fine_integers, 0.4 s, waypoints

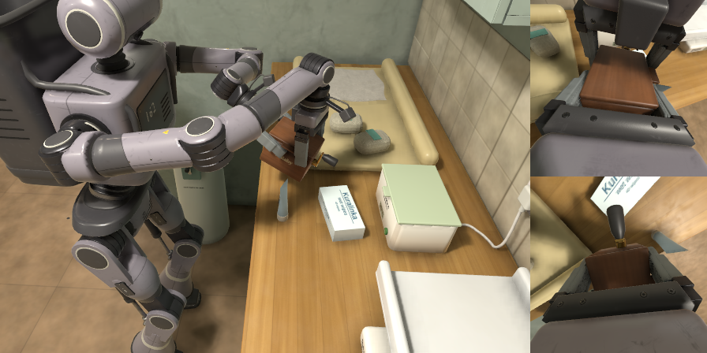R 540 -58 149, 0 0 -100, -37 -93 0, 94. L 488 -38 158, 78 -30 -54, -36 -93 -1, 94. Camera 507 -830 708, -8 76 -65, 99 10 0
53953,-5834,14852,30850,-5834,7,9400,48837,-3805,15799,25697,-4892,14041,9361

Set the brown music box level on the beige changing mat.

53682,-6533,22356,31061,-5886,119,9400,48860,-3812,16040,25635,-4898,14168,5400
